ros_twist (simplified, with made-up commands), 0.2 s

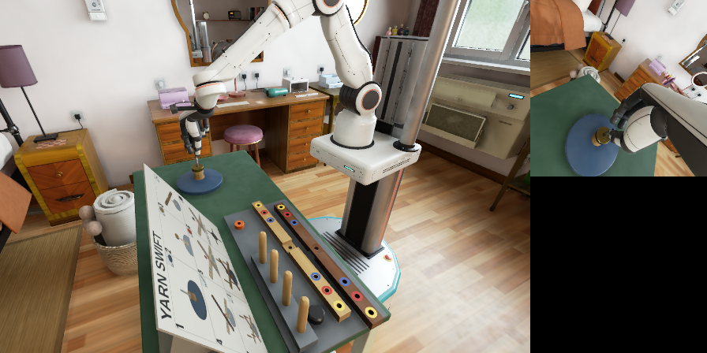R 617 -266 148, 1 -1 -100, 8 -100 1, 12, tips 22 50 176, 34 83 179, 9 83 178, -14 57 94, -30 55 85. Base. Camera 882 619 577, -47 -71 -53, -84 55 0

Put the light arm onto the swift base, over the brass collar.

twist: {linear: {x: -0.012, y: 0.066, z: 0.110}, angular: {x: 0.00, y: 0.00, z: 0.00}}
gripper: {position: 0.039}
thumb: {thumb_x: 0.000, thumb_y: -0.044, thumb_z: 0.000}
index: {index_x: -0.001, index_y: 0.041, index_z: -0.002}
middle: {middle_x: 0.000, middle_y: 0.043, middle_z: -0.001}
ring: {ring_x: 0.000, ring_y: 0.000, ring_z: 0.000}
little: {little_x: 0.000, little_y: 0.000, little_z: 0.000}
cmd_vel: {linear: {x: 0.000, y: 0.000}, angular: {z: 0.00}}
